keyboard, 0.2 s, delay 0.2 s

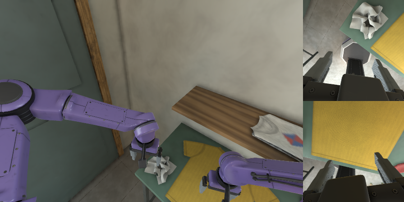R 256 619 193, 0 100 0, 97 0 -24, 94. L -22 534 289, 0 100 0, 97 0 -24, 94. Base. Head 14 38. Camera 767, 0 62 79, 100 0 0

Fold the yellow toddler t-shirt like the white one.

B 0 0 -6.2
